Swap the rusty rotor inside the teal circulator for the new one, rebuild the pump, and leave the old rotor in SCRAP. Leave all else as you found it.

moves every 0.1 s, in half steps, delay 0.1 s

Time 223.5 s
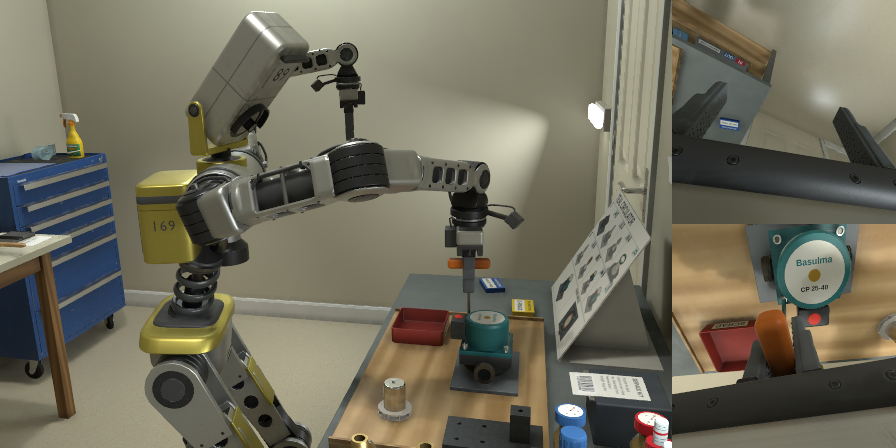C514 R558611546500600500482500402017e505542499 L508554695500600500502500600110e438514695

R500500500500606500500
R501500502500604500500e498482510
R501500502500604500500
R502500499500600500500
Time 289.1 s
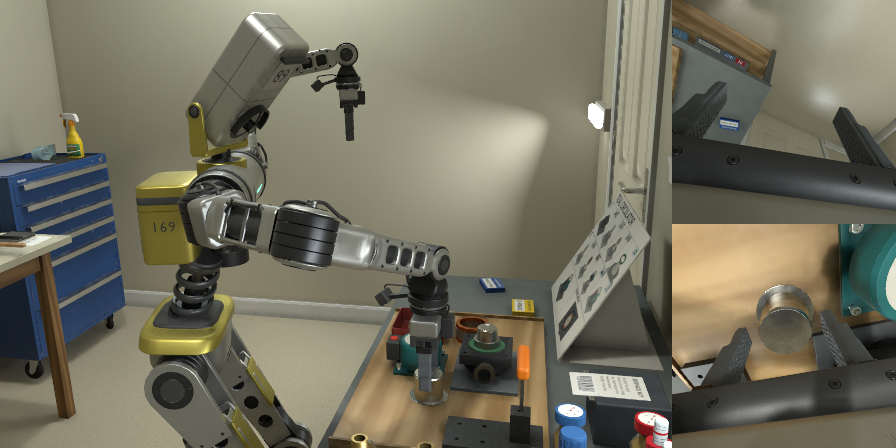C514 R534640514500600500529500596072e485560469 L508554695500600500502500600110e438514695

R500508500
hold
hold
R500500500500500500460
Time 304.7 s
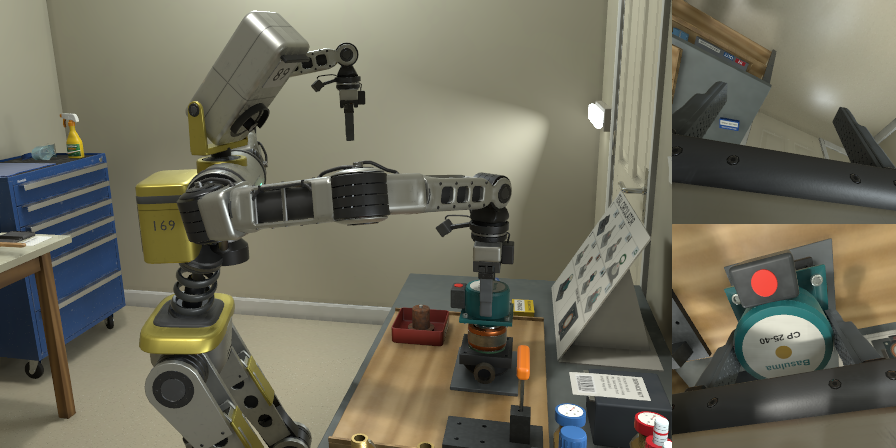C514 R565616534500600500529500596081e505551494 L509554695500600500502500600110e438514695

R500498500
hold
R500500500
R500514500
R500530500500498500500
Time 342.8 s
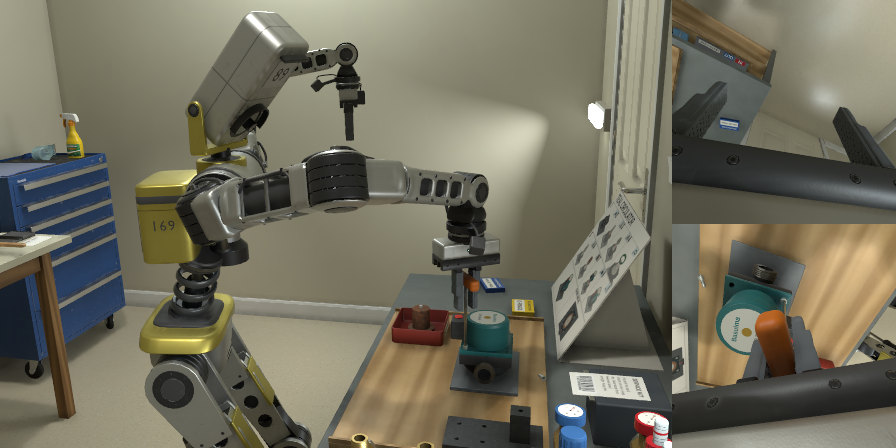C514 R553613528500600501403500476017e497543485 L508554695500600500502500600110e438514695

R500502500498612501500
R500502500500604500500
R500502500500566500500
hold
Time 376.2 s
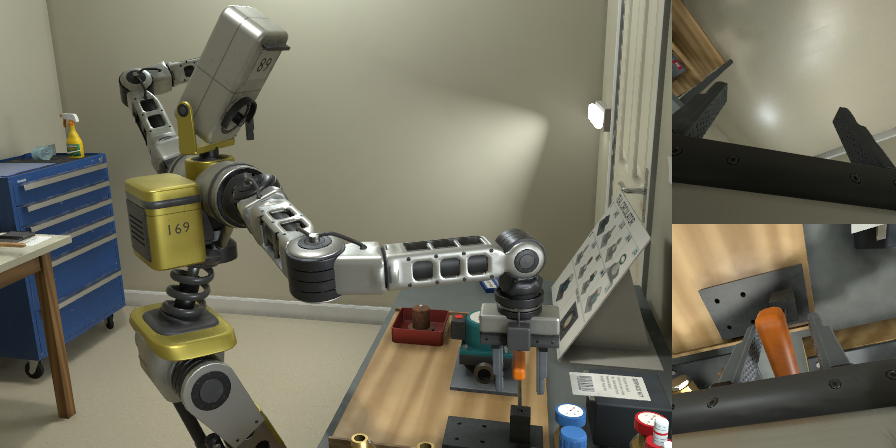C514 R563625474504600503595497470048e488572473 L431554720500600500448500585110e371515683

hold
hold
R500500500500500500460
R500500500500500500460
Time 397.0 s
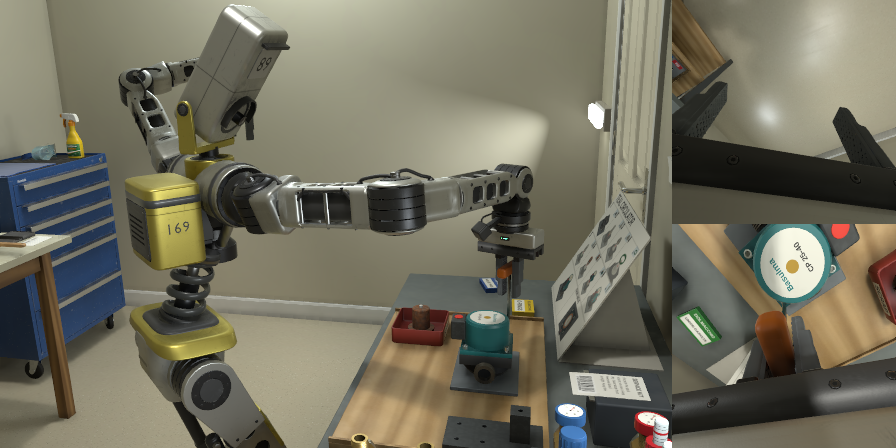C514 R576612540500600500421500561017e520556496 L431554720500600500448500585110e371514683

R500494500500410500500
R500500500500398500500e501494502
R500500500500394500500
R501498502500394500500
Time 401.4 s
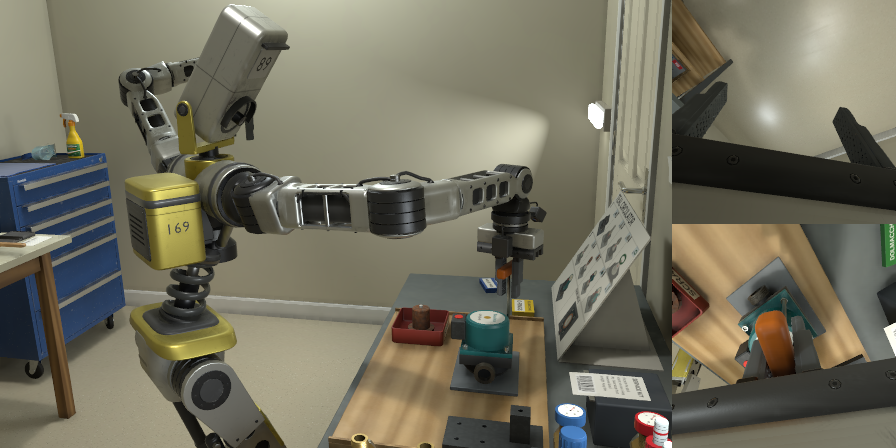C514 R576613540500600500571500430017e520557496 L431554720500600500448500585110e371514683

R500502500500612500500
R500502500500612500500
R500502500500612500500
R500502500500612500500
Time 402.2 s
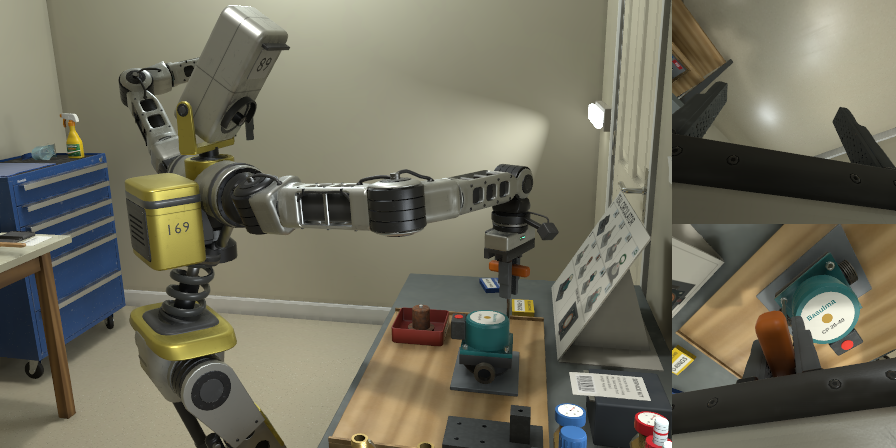C514 R576613540500600500425500434017e520556496 L431554720500600500448500585110e371514683

R500502500500610500500
R502502499500612500500
R502502499500612500500
R502502499500612500500e501494502
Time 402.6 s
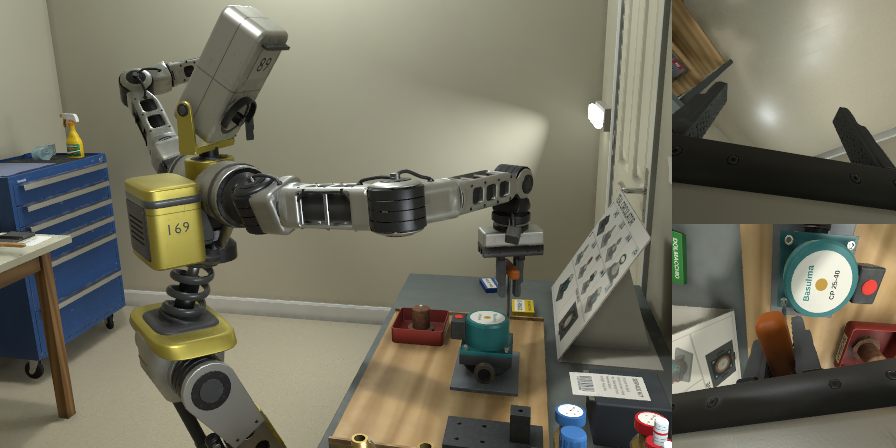C514 R576613540500600500400500510017e520556496 L431554720500600500448500585110e371514683

R502502499500604500500
R500502500500566500500
hold
R500502500500504500500
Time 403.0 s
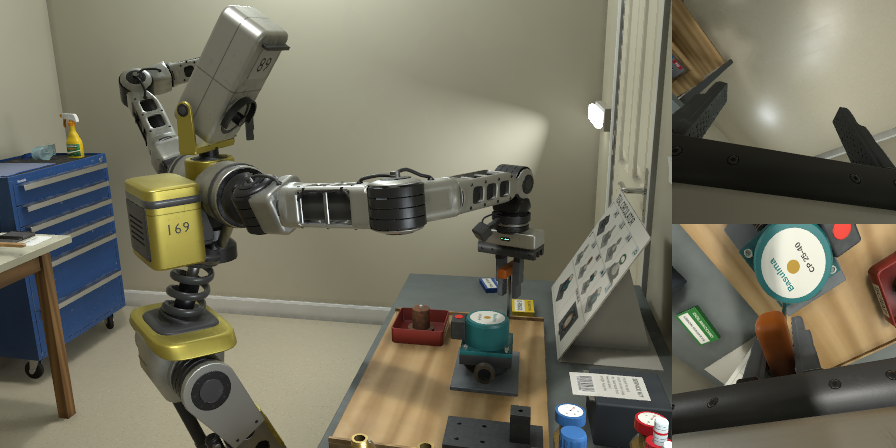C514 R577613540500600500423500564017e520556496 L431554720500600500448500585110e371515683

hold
hold
R500496500500484500500
R500488500500462500500
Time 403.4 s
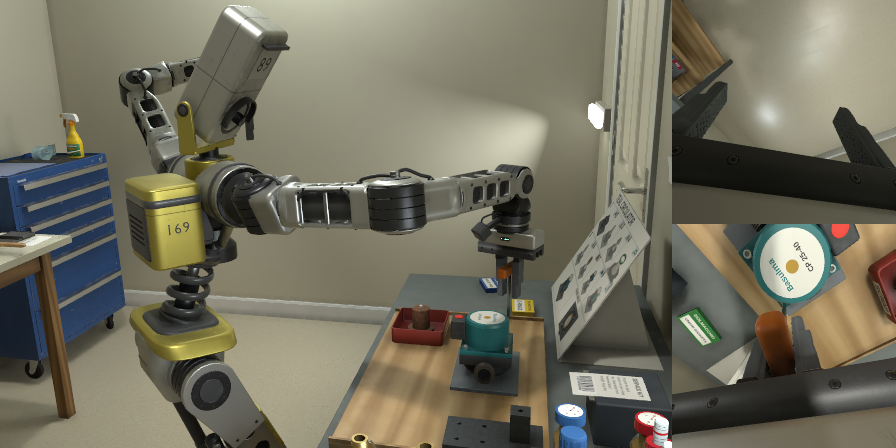C514 R577613540500600500423500564017e520556496 L431554720500600500448500585110e371514683

R500488500500432500500
R500494500500410500500
R500500500500398500500
R500500500500396500500
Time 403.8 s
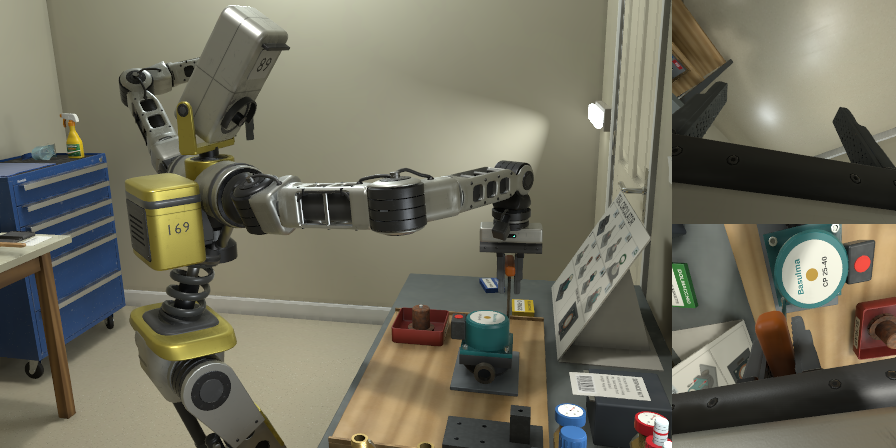C514 R576611540500600500401500515017e520556496 L431554720500600500448500585110e371515683

R500500500500394500500e501494502
R498500501500394500500
R501498502500394500500
R500500500500394500500
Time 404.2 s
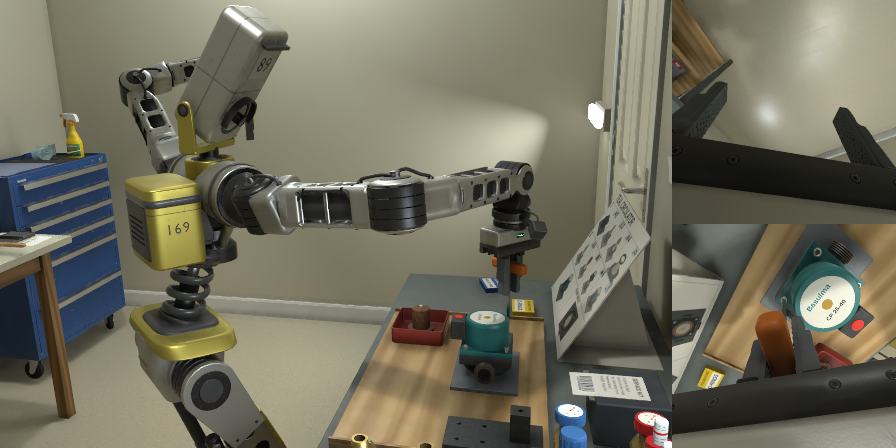C514 R576611540500600500419500442017e520555496 L431554720500600500448500585110e371515683

R500500500500396500500
R499500498500396500500
R499498498502394499500
R499500498500394500500e497496497
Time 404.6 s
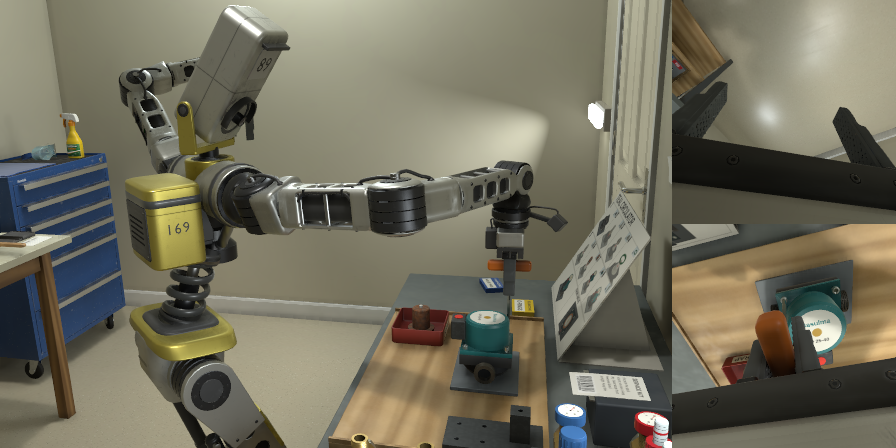C514 R576611540500600500482500402017e520556496 L431554720500600500448500585110e371515683

R500500500500394500500
R501500502500394500500
R500500500500396500500
R500500500500396500500
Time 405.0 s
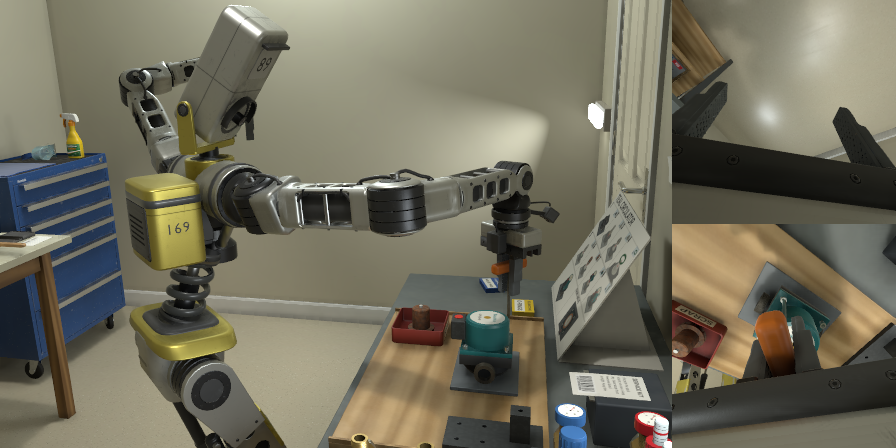C514 R576611540500600500556500417017e520556496 L431554720500600500448500585110e371514683

R500500500500394500500
R500500500500394500500e500498500
R499500498500394500500
R502498499500394500500
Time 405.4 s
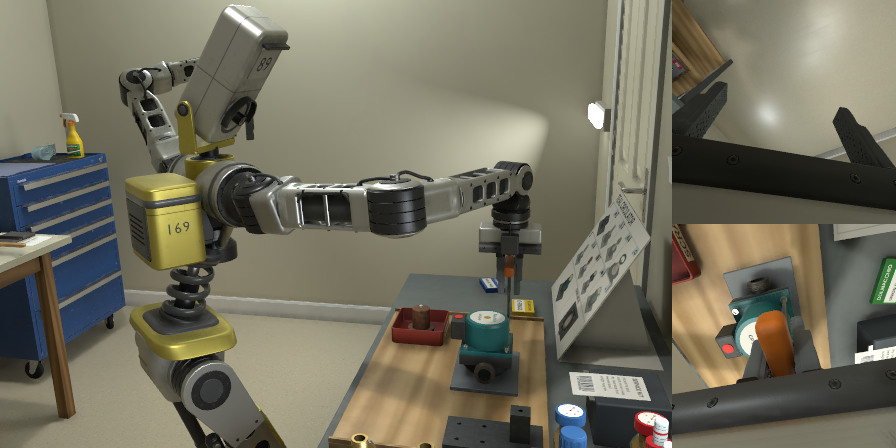C514 R576611540500600500598500480017e520557496 L431554720500600500448500585110e371514683

R502500499500396500500
R500500500500396500500
R500500500500394500500e501496502
R500500500500394500500
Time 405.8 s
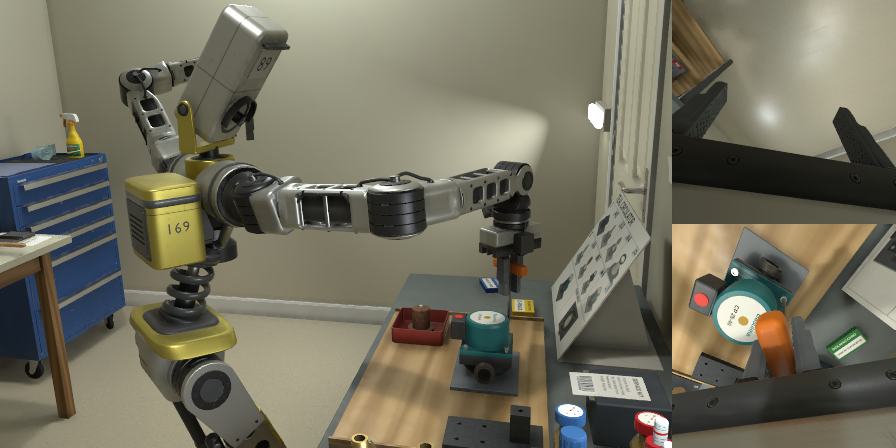C514 R576611540500600500584500554017e520557495 L431554720500600500448500585110e371514683

R501498502500394500500
R500502500498400501500
R500508500498422501500
R500512500500448500500
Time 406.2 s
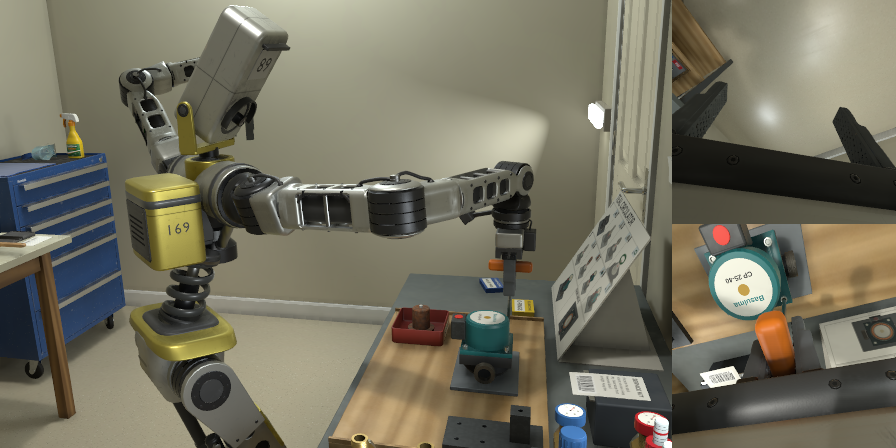C514 R577612540500600500526500597017e520557496 L431554720500600500448500585110e371515683

R500510500500474500500
R500504500500492500500
hold
hold
R500502500500542500500
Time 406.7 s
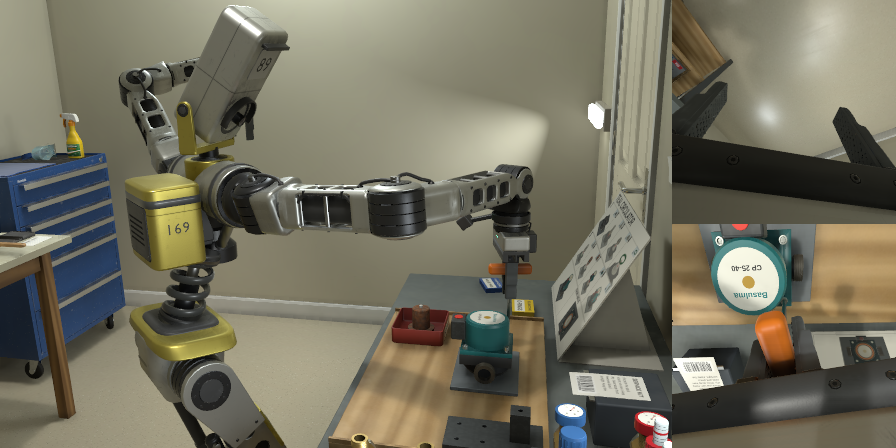C514 R577613540500600500509500600017e520557496 L431554720500600500448500585110e371515683

R500502500500586500500e501492502
R500502500500604500500
R500502500500606500500
R500502500500604500500
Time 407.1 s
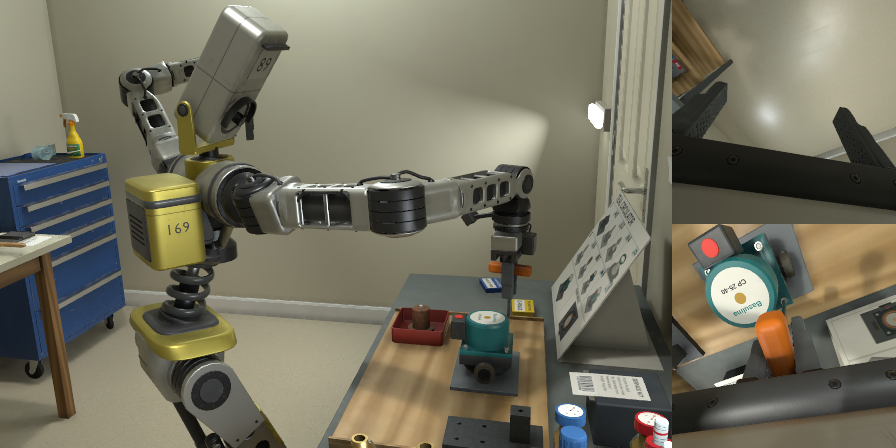C514 R576613540500600500555500584017e520557496 L431554720500600500448500585110e371514683

R500502500500604500500
R499502498502604499500
R499502498502606499500
R500502500500606500500e501494502
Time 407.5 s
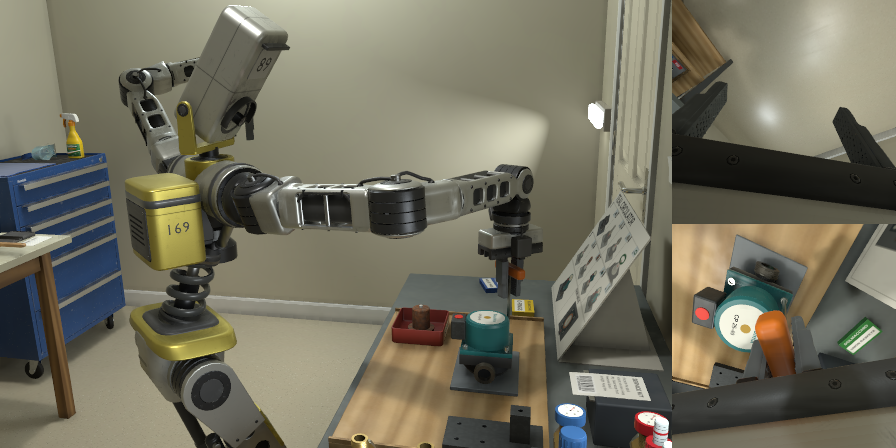C514 R576613540500600500597500523017e520557496 L431554720500600500448500585110e371514683

R500502500498604501500
R500502500500604500500
R500502500500604500500
R500502500500604500500
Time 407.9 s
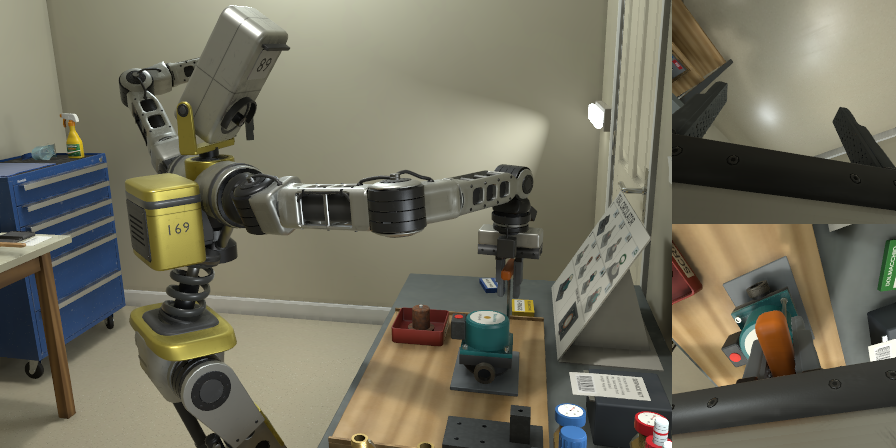C514 R576613540500600500586500448017e520557496 L431554720500600500448500585110e371515683

R500502500500604500500
R500502500500606500500
R500502500500606500500e501492502
R500502500498604501500
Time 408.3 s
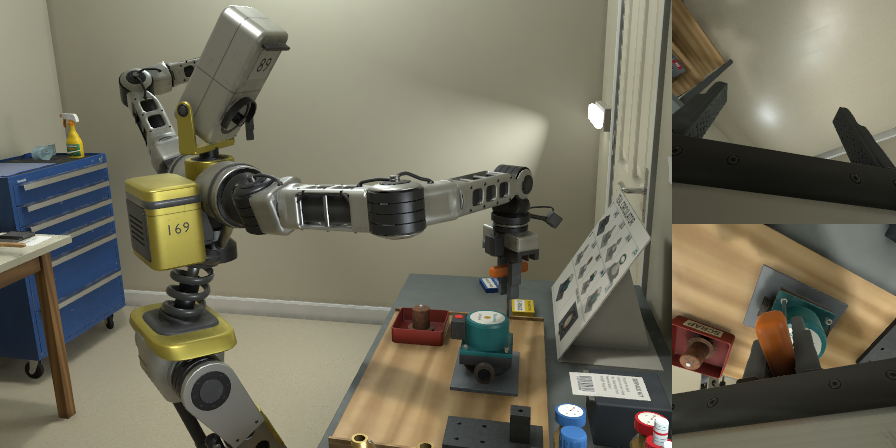C514 R576613540500600500526500403017e520557495 L431554720500600500448500585110e371515683

R500502500498604501500
R502502499500604500500
R502502499500606500500
R502502499500606500500
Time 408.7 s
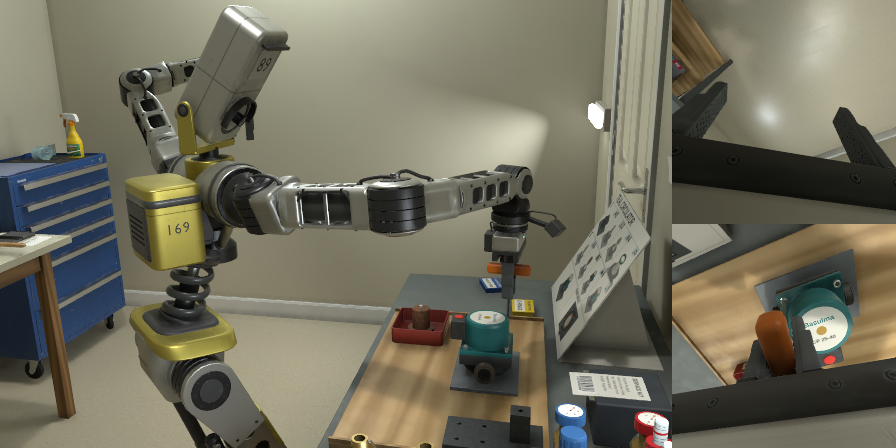C514 R576613540500600500451500413017e520556496 L431554720500600500448500585110e371515683

R500502500498604501500
R500502500500604500500
R500502500500604500500e501492502
R502502499500606500500
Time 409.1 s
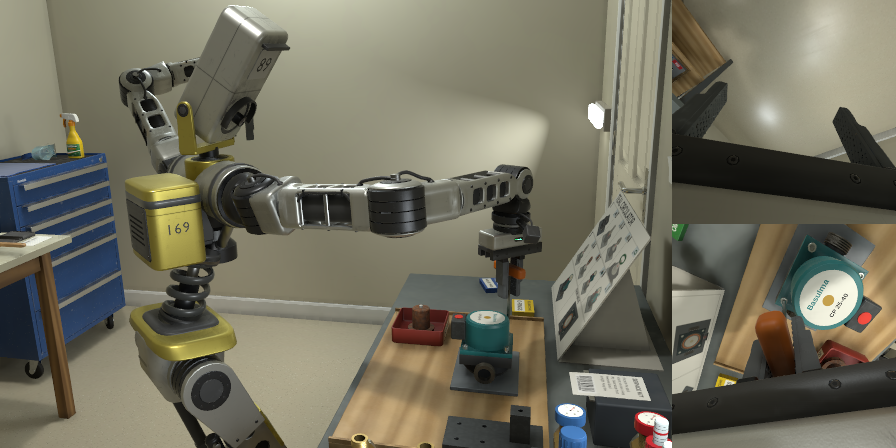C514 R576613540500600500404500471017e520557496 L431554720500600500448500585110e371515683

R502502499498600501500
R502502499498564501500
R500502500500526500500
hold
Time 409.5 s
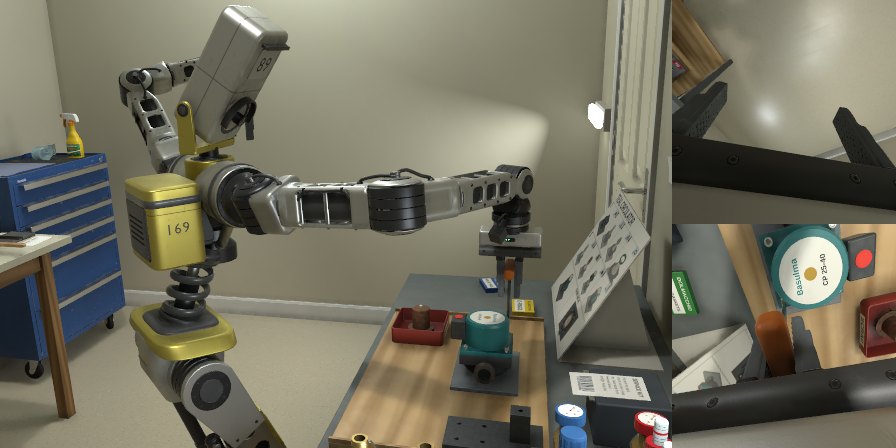C514 R577613540500600500406500533017e520556496 L431554720500600500448500585110e371515683

hold
R500502500498486501500
R500502500498472501500
R500494500500476500500
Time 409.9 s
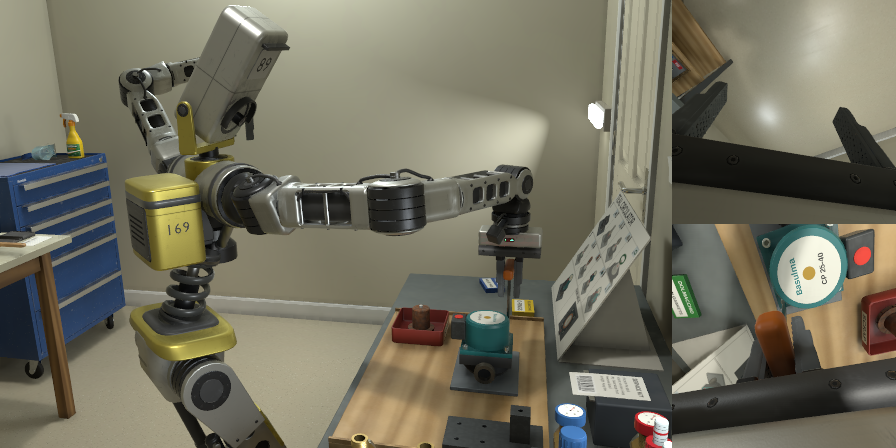C514 R576613540500600500406500534017e520556496 L431554720500600500448500585110e371515683

R500486500500484500500
R499484503500464500500
R499490507500432500500
R496494511500406500500
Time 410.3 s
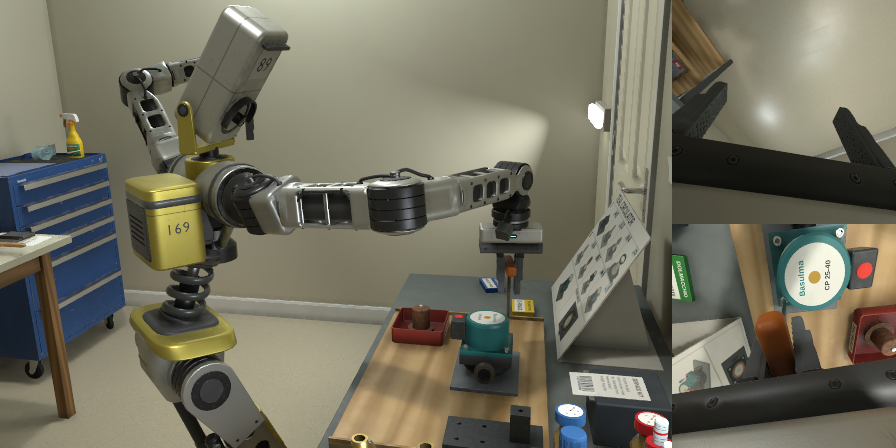C514 R576611540500600500401500512017e520556496 L431554720500600500448500585110e371515683

R492494512500392500500
R490492513500386500500e501494502
R488492514500384500500e501492502
R488494514500382500500e497496497
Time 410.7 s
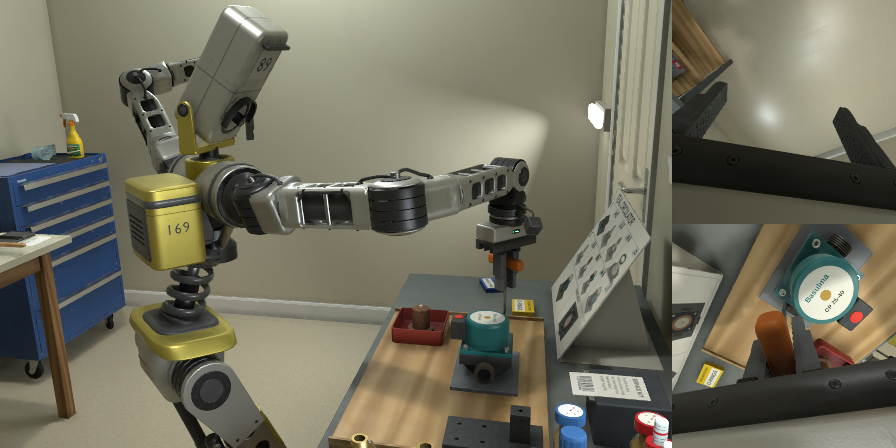C514 R575610543500600500419500441017e520555496 L431554720500600500448500585110e371515683

R487496510500382500500e499502498
R486496508501384502500e496500495
R486496508501384502500
R486498508500384500500
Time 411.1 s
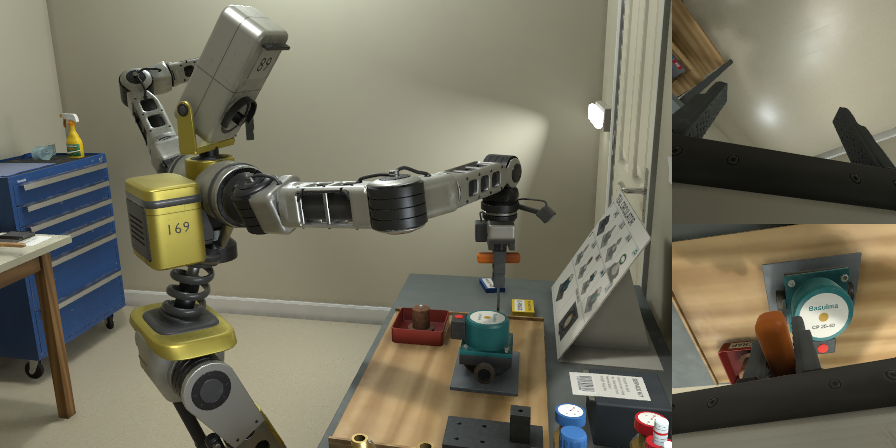C514 R572609545500600500492500400017e520555496 L431554720500600500448500585110e371514683

R485498506500384500500
R483498505500384500500
R483498505500382500500
R485500504500382500500e496500495
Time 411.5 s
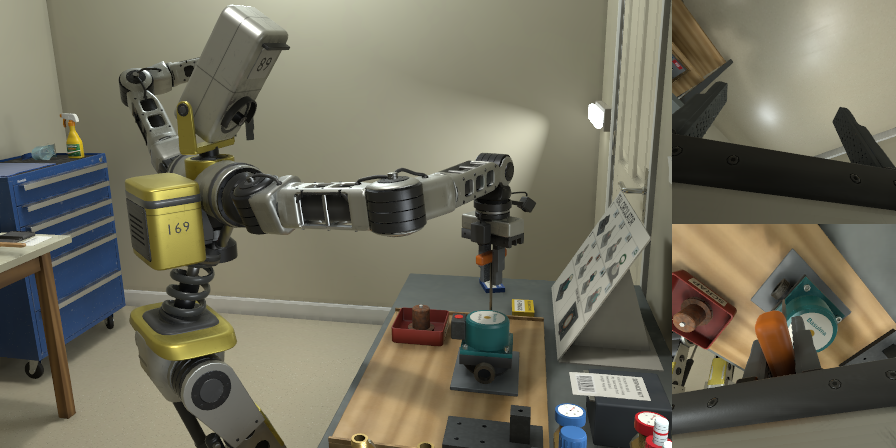C514 R569608547500600500570500429017e519556495 L431554720500600500448500585110e371514683

R484500503501384502500e492496492
R483500501501384502500
R483500501500384500500
R484502498500384500500
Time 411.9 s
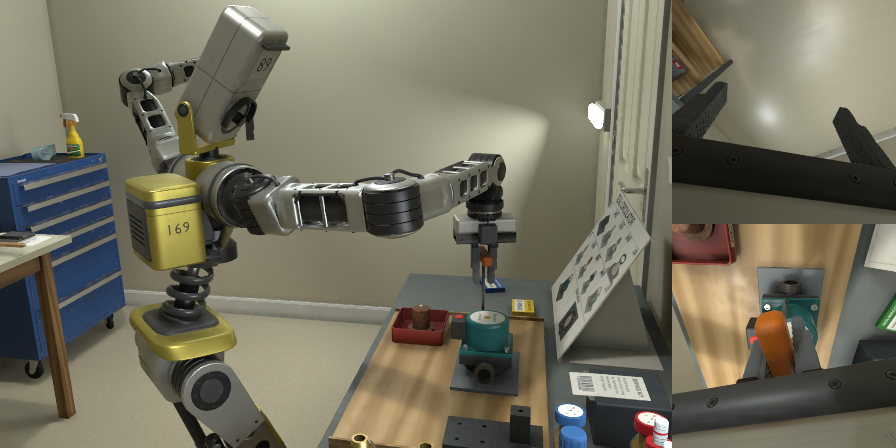C514 R565608547500600500600500507017e518556493 L431554720500600500448500585110e371515683

R484502498500384500500
R483504496500382500500
R485504496500382500500
R486504493500384500500e490498491
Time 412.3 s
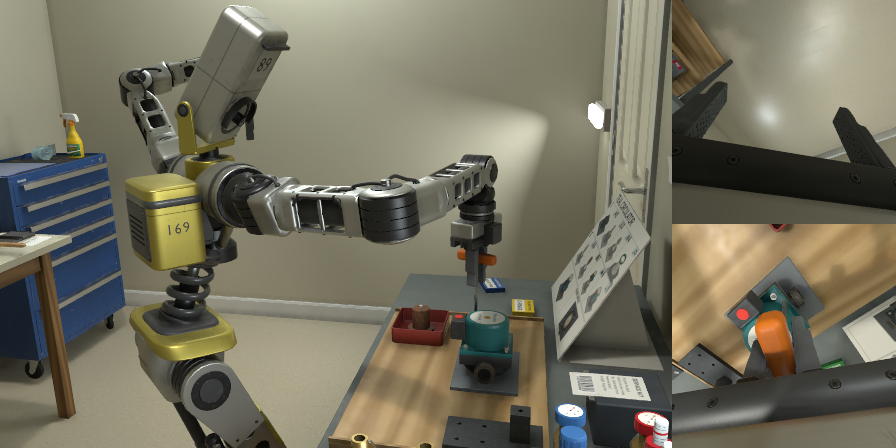C514 R562609547500600500560500580017e516558491 L431554720500600500448500585110e371515683

R487504495498386501500
R492502497500402500500
R494502496501424502500
R497500497500456500500
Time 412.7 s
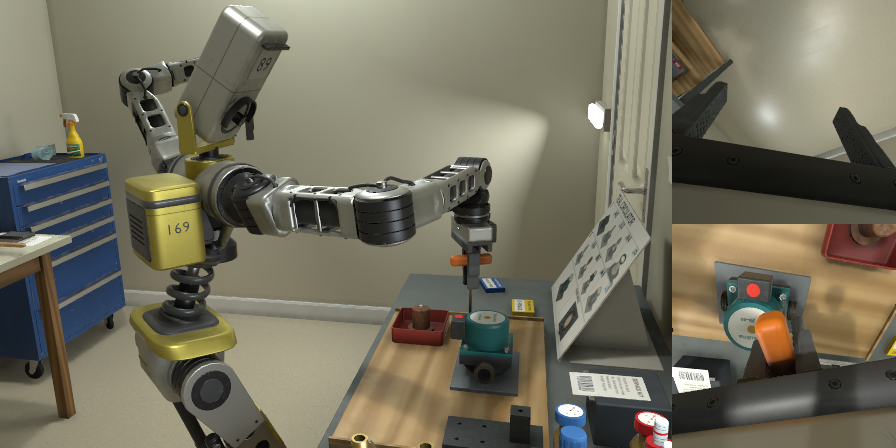C514 R559609546500600500484500599017e514558490 L431554720500600500448500585110e371514683

hold
hold
hold
R501506502
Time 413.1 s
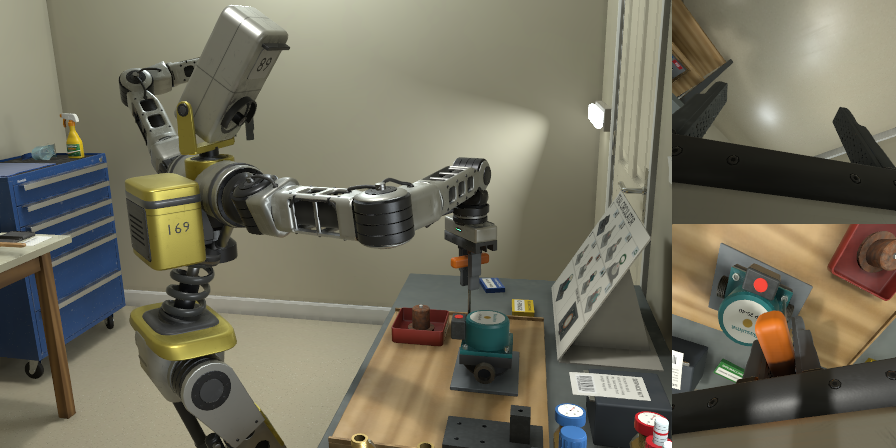C514 R559609546500600500465500594017e514558489 L431554720500600500448500585110e371514683

R501512502
R500514500
R500512500
hold
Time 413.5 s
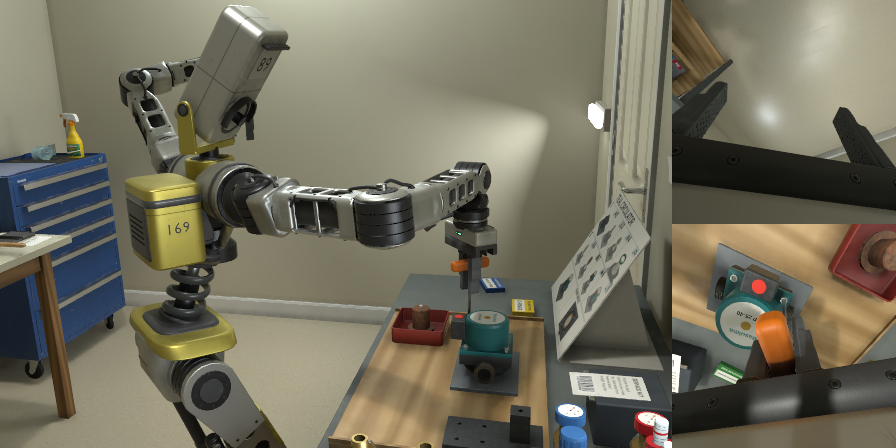C514 R559612546500600500466500594017e514559489 L431554720500600500448500585110e371514683

hold
hold
R500504500500544500500
R500504500500588500500
R500504500500606500500
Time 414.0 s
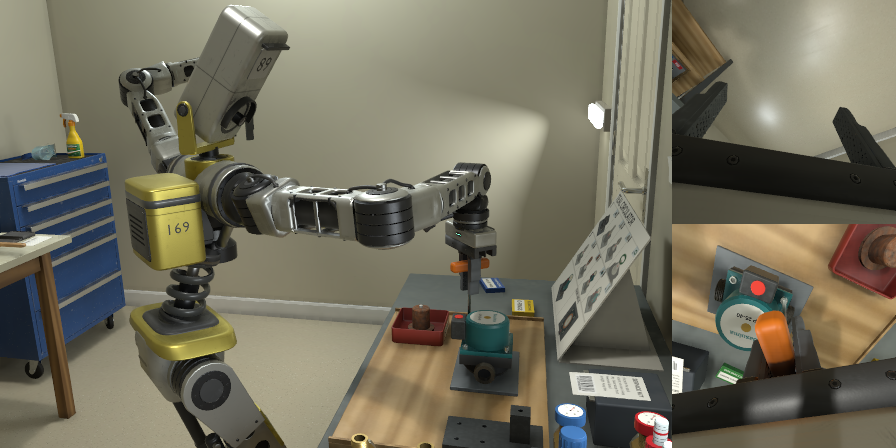C514 R559612546500600500477500597017e514559489 L431554720500600500448500585110e371514683

R500504500500608500500
R500504500502608499500
R500504500502608499500
R500504500502608499500e496492500
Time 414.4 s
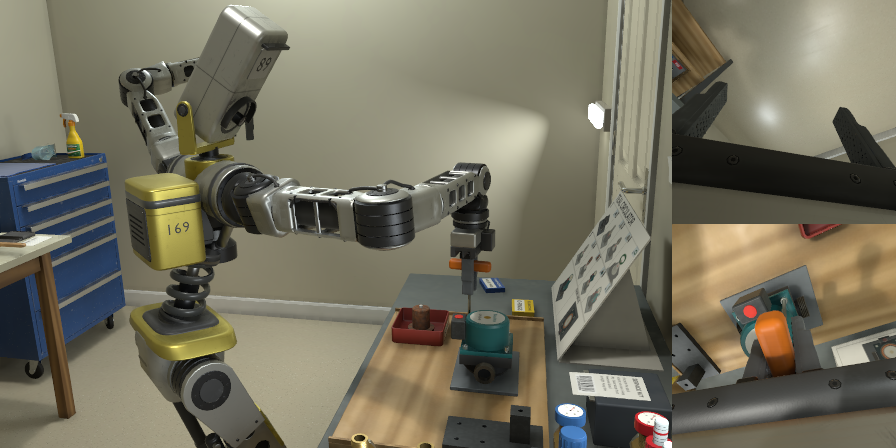C514 R559612546500600500552500586017e514559489 L431554720500600500448500585110e371514683

R500504500500610500500
R500504500500610500500
R500504500500608500500
R500504500502608499500
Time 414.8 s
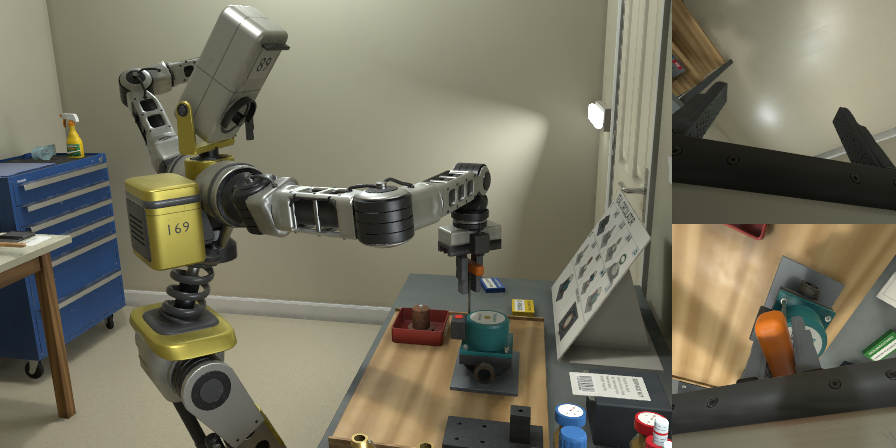C514 R559612546500600499594500533017e514558489 L431554720500600500448500585110e371514683

R500504500502608499500
R500502500500608500500
R500502500500608500500
R500504500500608500500
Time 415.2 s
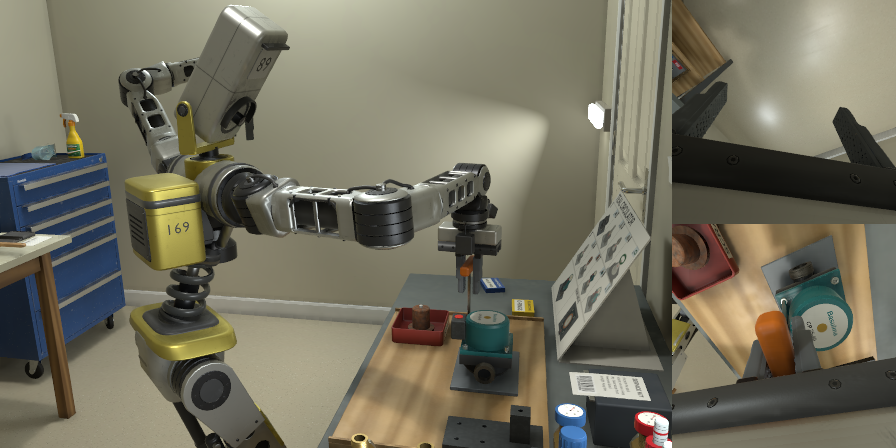C514 R559612546500600500585500448017e514559489 L431554720500600500448500585110e371514683

R500504500500608500500
R500502500500608500500
R500502500500608500500e498494501
R500502500500608500500
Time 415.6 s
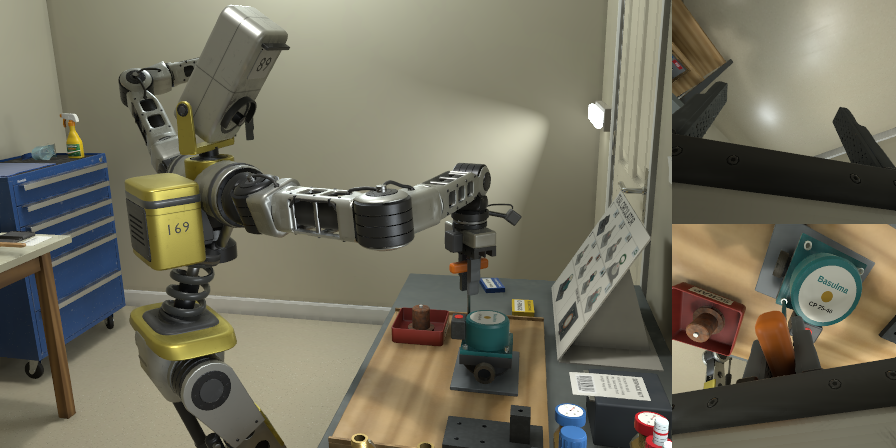C514 R559612546500600500523500403017e514559489 L431554720500600500448500585110e371514683

R500502500500608500500
R500502500500608500500
R500502500500608500500
R500502500500608500500
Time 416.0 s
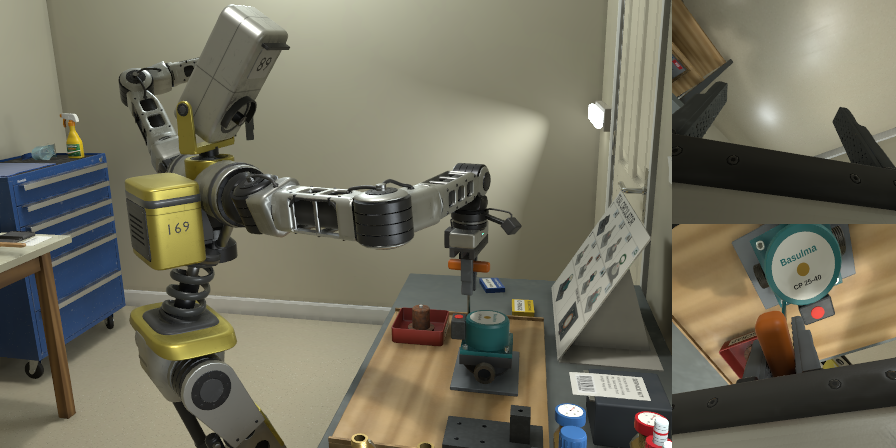C514 R559612546500600500447500415017e514559489 L431554720500600500448500585110e371514683

R502502499500608500500
R502504499500606500500
R502504499500606500500e502496506
R502502499498608501500
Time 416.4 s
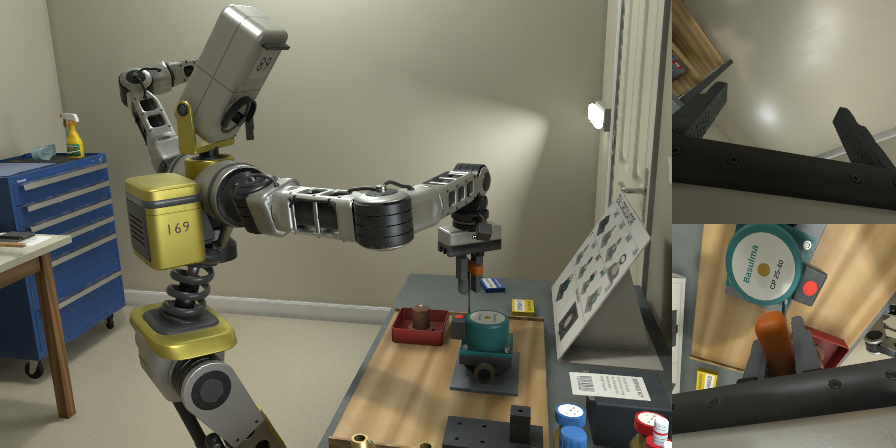C514 R559612546500600500405500469017e514559489 L431554720500600500448500585110e371514683

R502502499500602500500
R500502500500564500500
R500502500500524500500
hold
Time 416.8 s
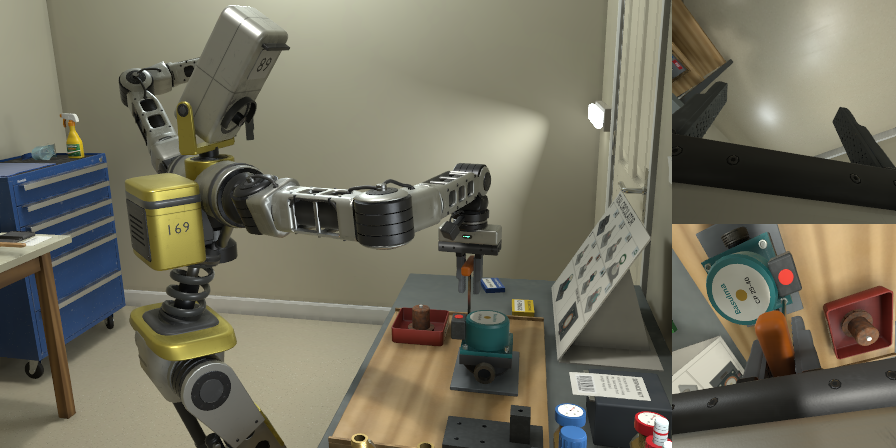C514 R559612546500600500410500543017e514559489 L431554720500600500448500585110e371515683

hold
R500496500500484500500
R500488500500462500500
R500488500500432500500
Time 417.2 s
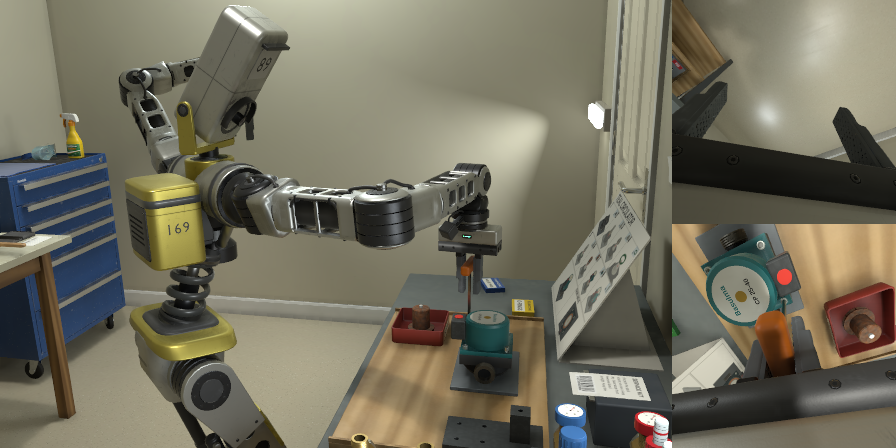C514 R559612546500600500410500544017e514559489 L431554720500600500448500585110e371515683

R500494500500410500500
R500500500500398500500e498492501
R500500500500396500500
R500498500500394500500
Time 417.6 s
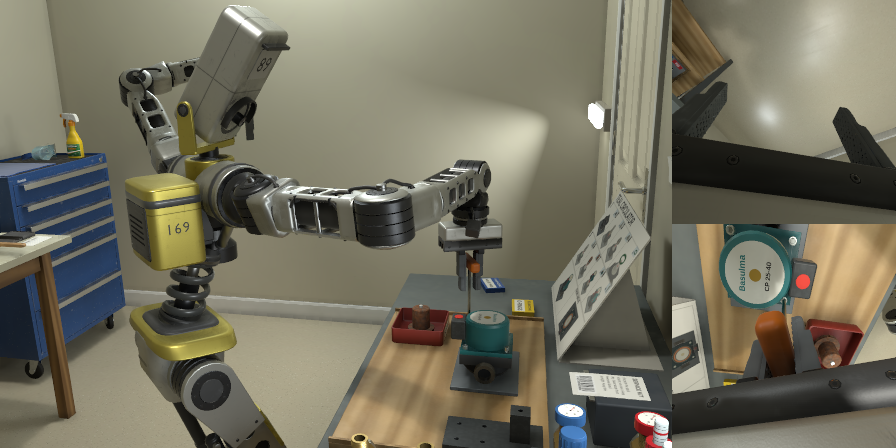C514 R559611546500600500402500482017e514558489 L431554720500600500448500585110e371514683

R499500498500394500500
R500500500500394500500
R500500500500396500500
R500500500500396500500
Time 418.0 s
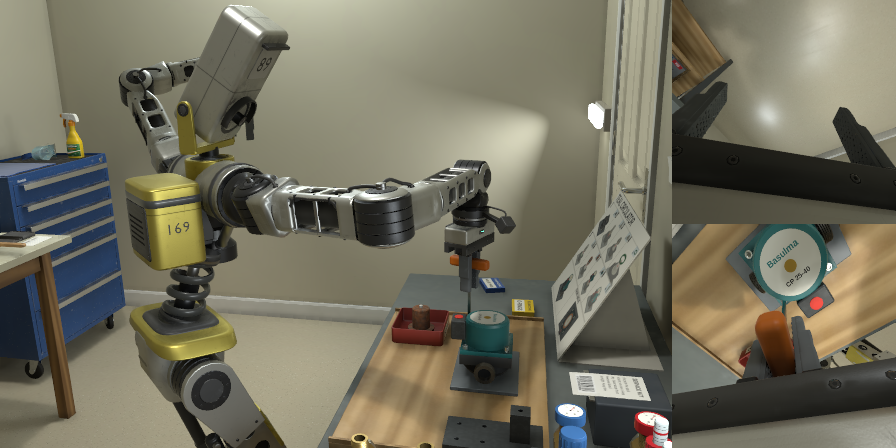C514 R559611546500600500442500418017e514558489 L431554720500600500448500585110e371514683

R499500498500394500500
R500500500500394500500
R500500500500394500500
R500500500500394500500e498494501
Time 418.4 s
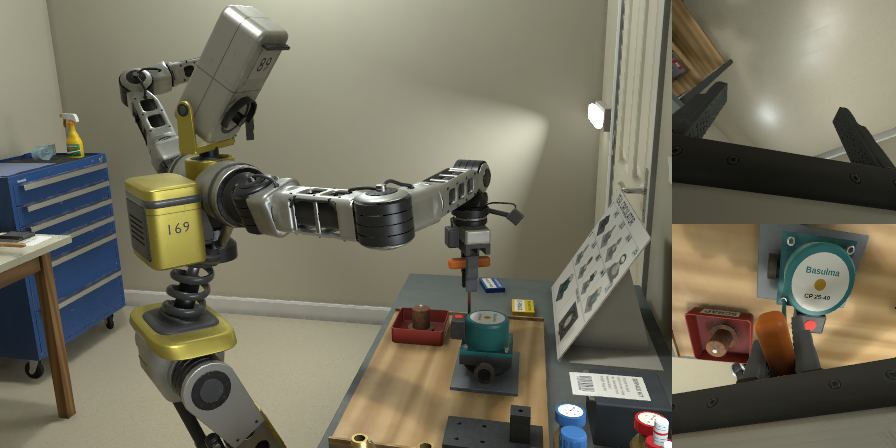C514 R559611546500600500515500401017e514559489 L431554720500600500448500585110e371514683

R500500500500396500500
R500498500500396500500
R500500500501394502500
R502500499501394502500
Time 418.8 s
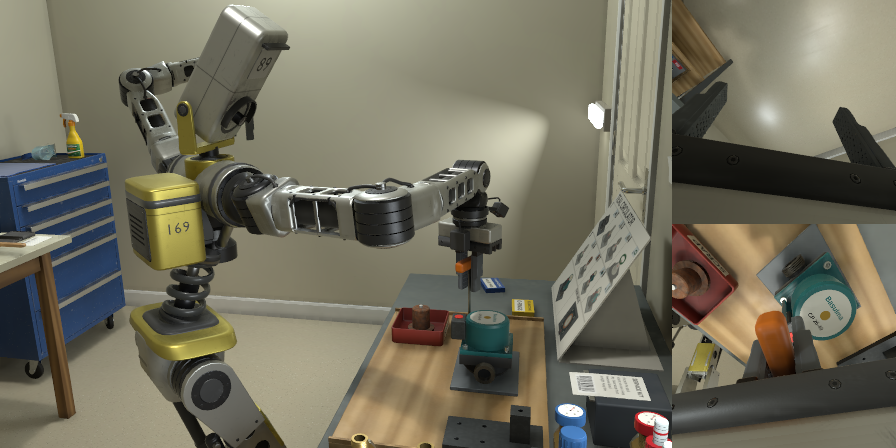C514 R559611546500600500574500432017e514559489 L431554720500600500448500585110e371514683

R502500499500394500500
R500500500500394500500
R500500500500394500500
R500498500500396500500
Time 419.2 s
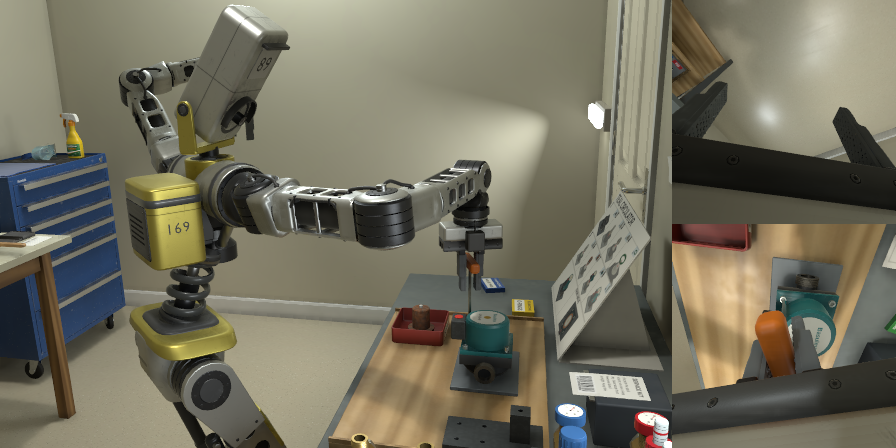C514 R559611545500600500599500513017e514559489 L431554720500600500448500585110e371514683

R500500500500396500500e498494501
R500500500500394500500
R501498502500394500500
R500500500500394500500
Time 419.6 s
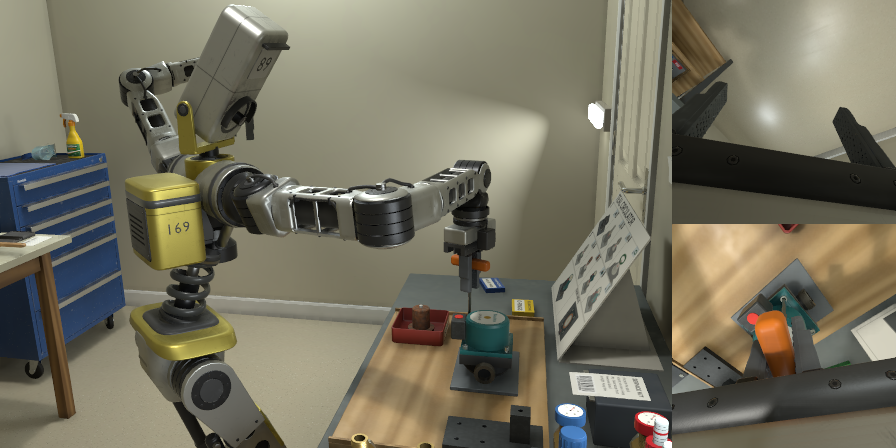C514 R559610546500600500562500579017e514559489 L431554720500600500448500585110e371514683

R501502502500400500500
R500508500500422500500
R500512500500448500500
R500510500500474500500
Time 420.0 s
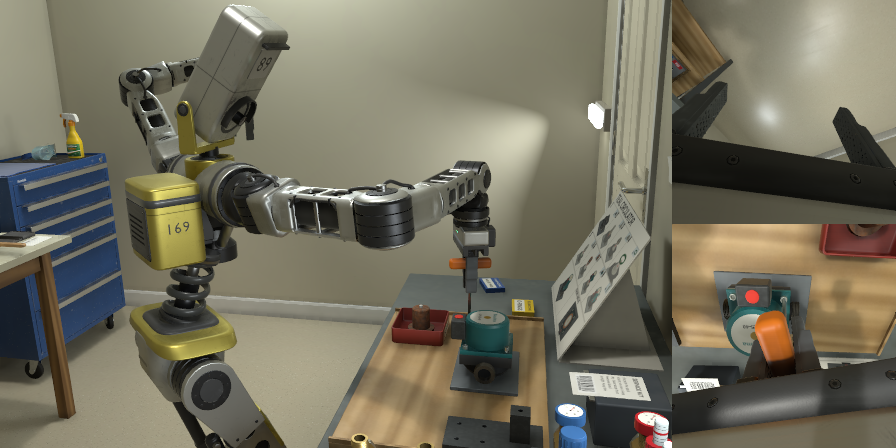C514 R559611546500600500497500600017e514559489 L431554720500600500448500585110e371514683

hold
hold
R502502499500546500500
R502502499500592500500
